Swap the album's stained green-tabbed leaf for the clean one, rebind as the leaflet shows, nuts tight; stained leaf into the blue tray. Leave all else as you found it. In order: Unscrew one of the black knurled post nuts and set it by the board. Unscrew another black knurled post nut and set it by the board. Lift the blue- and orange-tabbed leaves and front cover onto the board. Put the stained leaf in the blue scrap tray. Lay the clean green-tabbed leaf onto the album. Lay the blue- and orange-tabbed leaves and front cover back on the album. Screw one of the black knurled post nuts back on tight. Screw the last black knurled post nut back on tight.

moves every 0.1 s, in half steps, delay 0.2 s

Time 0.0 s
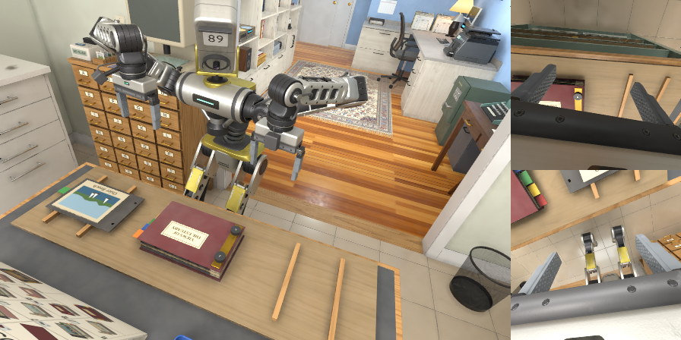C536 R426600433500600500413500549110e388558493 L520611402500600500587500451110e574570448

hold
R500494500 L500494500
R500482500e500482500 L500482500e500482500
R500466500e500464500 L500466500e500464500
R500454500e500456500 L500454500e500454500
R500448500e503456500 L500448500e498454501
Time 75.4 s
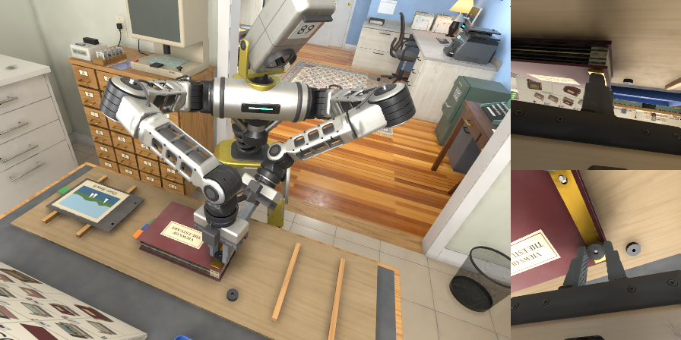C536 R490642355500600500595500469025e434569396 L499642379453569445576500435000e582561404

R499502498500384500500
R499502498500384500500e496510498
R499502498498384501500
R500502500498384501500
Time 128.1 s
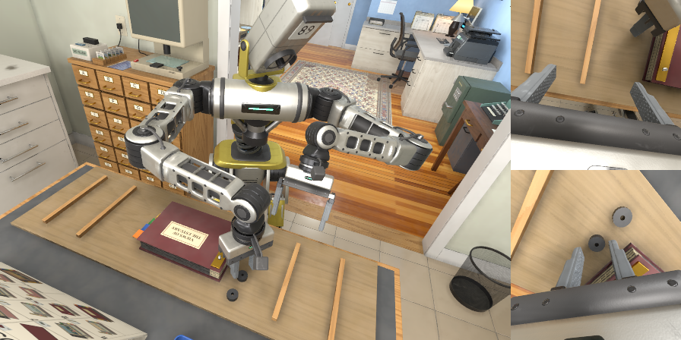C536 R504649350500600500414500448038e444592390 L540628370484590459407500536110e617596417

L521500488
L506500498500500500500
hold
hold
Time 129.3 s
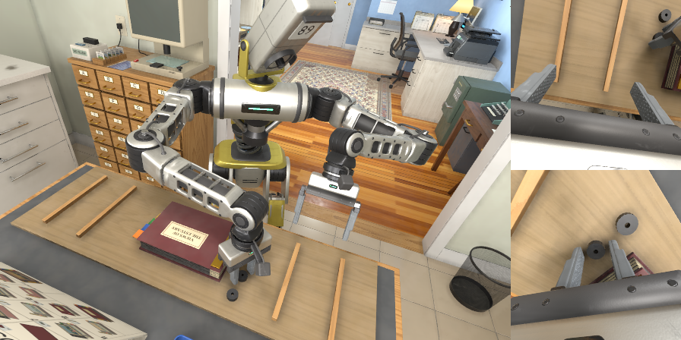C536 R504654350500600500419500441038e444595390 L548628366484590459407500536110e620596420

R500500500500500500462
hold
hold
hold
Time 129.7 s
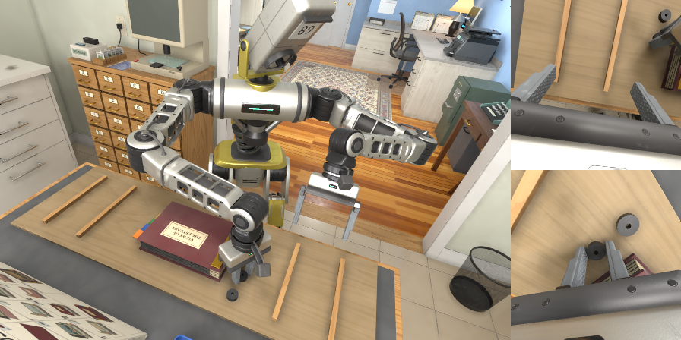C536 R504654350500600500420500441024e444595390 L548628366484590459407500536110e620596420

R500498500
R500484500
R500466500
R500444500
R498426501
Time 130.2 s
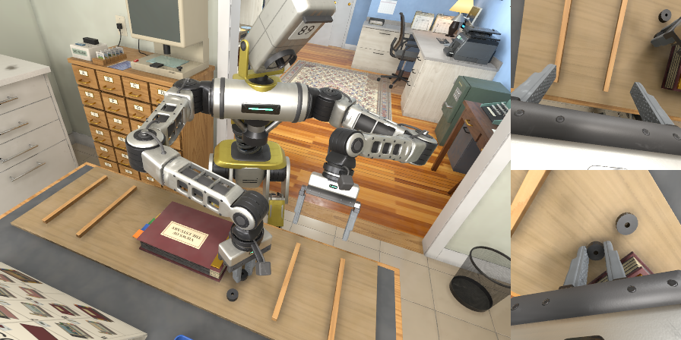C536 R504651350500600500420500441024e444593390 L548628366484590459407500536110e620596420

R490416503500502500500
R477420506500506500500
R455446514500510500500
R438474520501514502500
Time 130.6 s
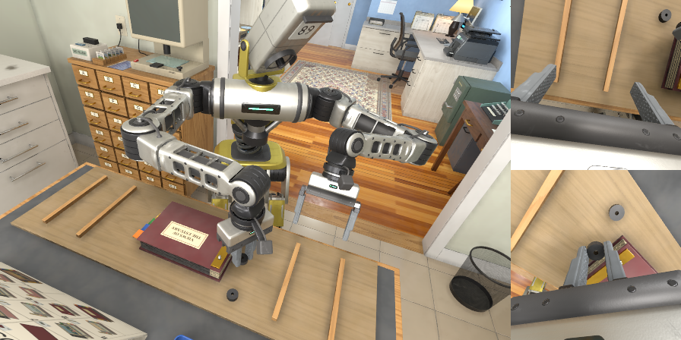C536 R501634351500600500418500442024e441585390 L548628366484590459407500536110e620596420

R444492517501512502500
R463498512500508500500
R482500507
hold
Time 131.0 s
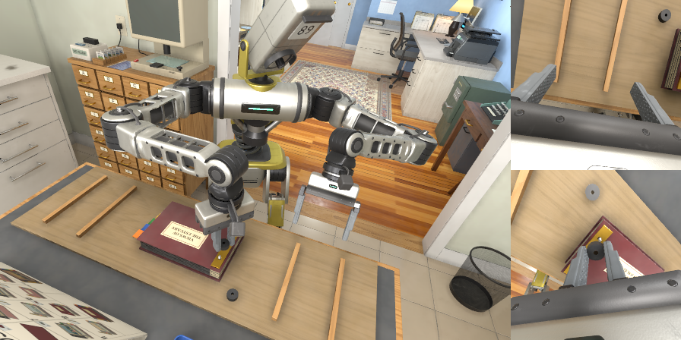C536 R490630354500600500414500449024e430584393 L548628366484590459407500536110e620596420

hold
hold
hold
R500516500500496500500
R502530499500490500500
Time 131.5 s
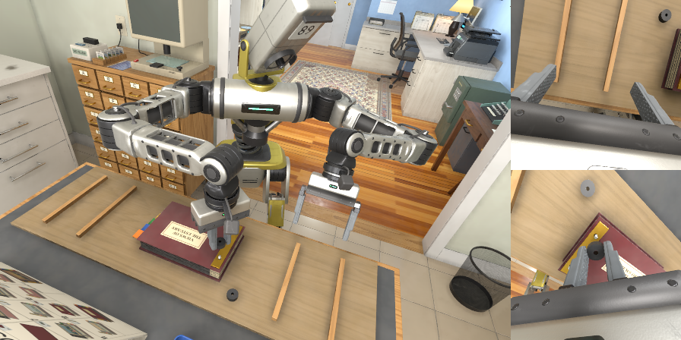C536 R490631354500600500414500449024e429584394 L548628366484590459407500536110e620596420

R500538497500486500500
R502538499500486500500
R500530500500490500500
R500516500
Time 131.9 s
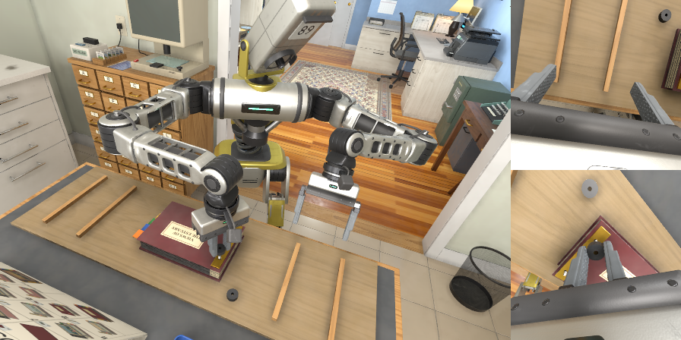C536 R490638354500600500419500442024e429587393 L548628366484590459407500536110e620596420

R500510500
R500510500
R500510500
R500508500500508500500
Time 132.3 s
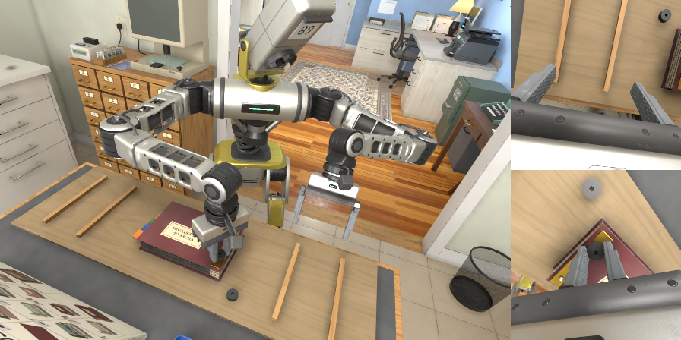C536 R490641354500600500420500440024e429589393 L548628366484590459407500536110e620596420

R500504500500548500500
R500502500500594500500
R500502500500614500500
R500502500500618500500e498494501
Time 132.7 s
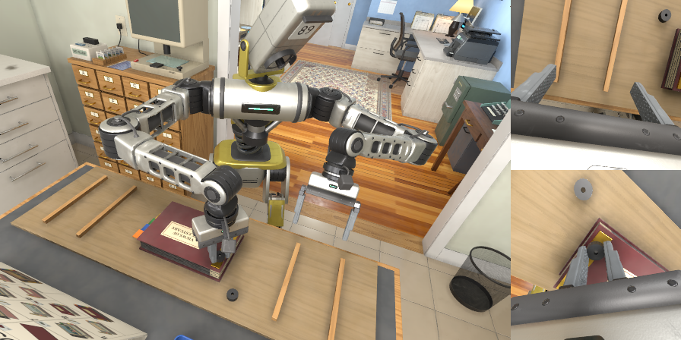C536 R490642354500600500404500473024e429589393 L548628366484590459407500536110e620596420

R500502500500618500500
R500502500500618500500
R502502499500618500500
R502502499500618500500
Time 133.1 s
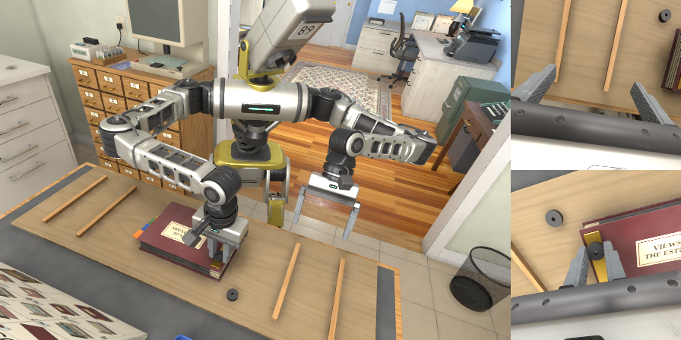C536 R490642354500600500418500557024e429589393 L548628366484590459407500536110e620596420

R502502499500620500500
R502502499500620500500
R502502499500618500500
R502502499500618500500e498494501
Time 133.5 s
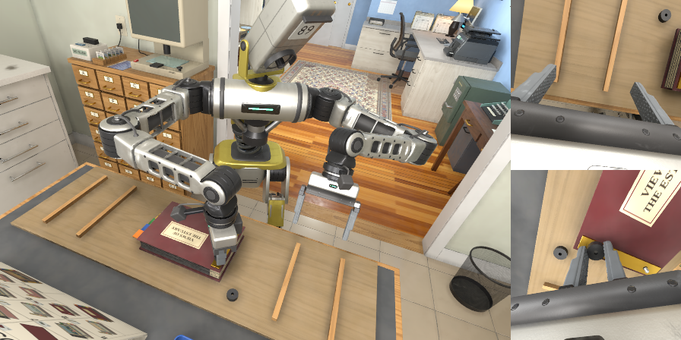C536 R489642354500600500494500600024e429589393 L548628366484590459407500536110e620596420

R502502499500618500500
R502502499500618500500
R502502499500618500500
R502502499500620500500
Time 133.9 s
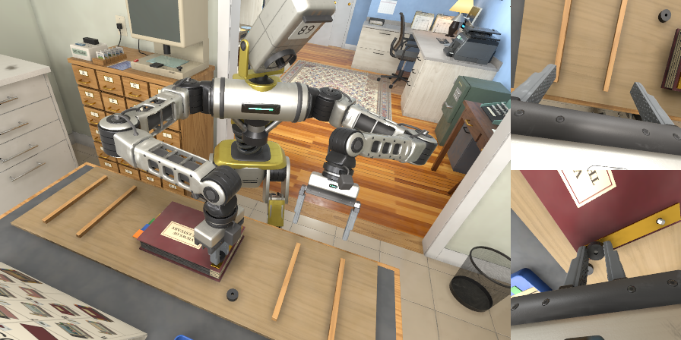C536 R490642354500600500574500568024e429588393 L548628366484590459407500536110e620596420

R500502497500620500500
R500502497500618500500
R500502497500618500500
R500502497500618500500
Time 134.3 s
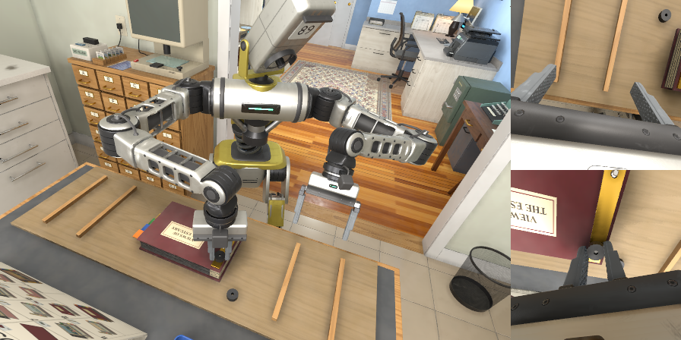C536 R490642355500600500599500485024e429588393 L548628366484590459407500536110e620596420

R500502497500618500500e500494500
R500502497500620500500
R500502497500620500500
R499502498500610500500
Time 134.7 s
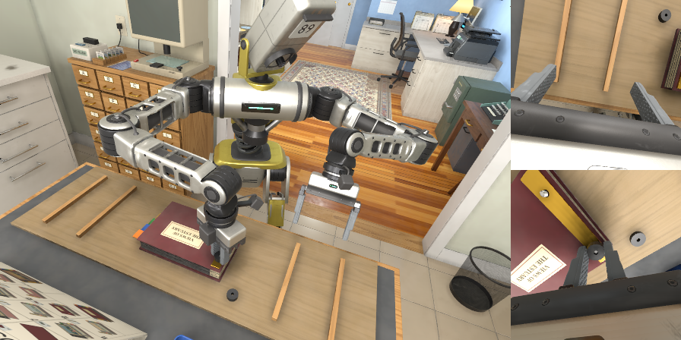C536 R490642354500600500550500414024e429587393 L548628366484590459407500536110e620595420

R499502498500568500500
R499502498500524500500
hold
hold
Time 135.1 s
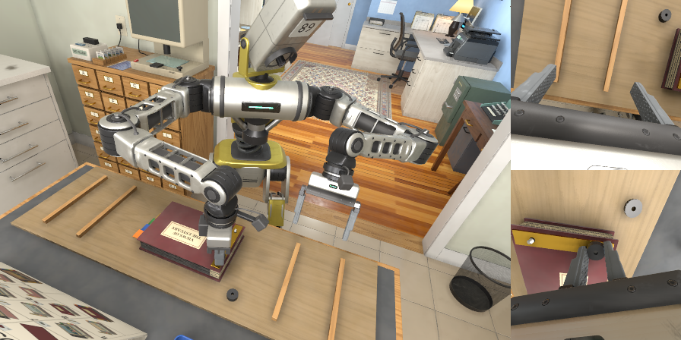C536 R490642354500600500500500400024e429587393 L548628366484590459407500536110e620595420

R499502498500500500511
hold
hold
hold
R500500500500474500500
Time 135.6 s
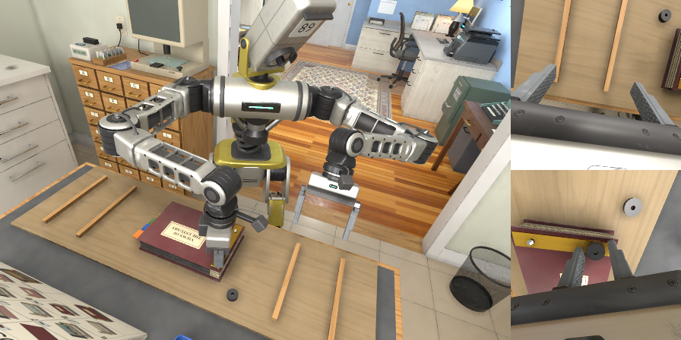C536 R490643354500600500499500400035e429588393 L548628366484590459407500536110e620595420

R500500500500430500500
R500500500500400500500
R500500500500390500500
R500500500498386501500
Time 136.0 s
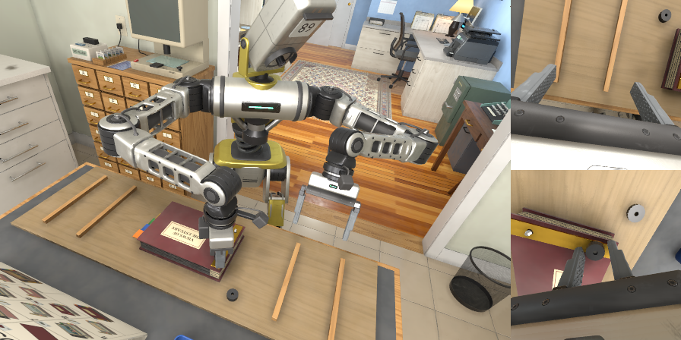C536 R490643354500600500533500406035e429588393 L548628366484590459407500536110e620595420

R500500500498386501500
R500500500500388500500
R500500500500388500500
R500500500500388500500
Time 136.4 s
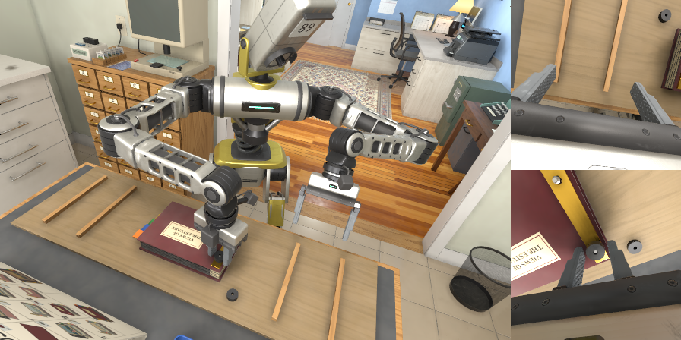C536 R490643354500600500593500463035e429588393 L548628366484590459407500536110e620595420

R501500502500388500500
R502500499500388500500
R500500500500386500500
R500500500500386500500
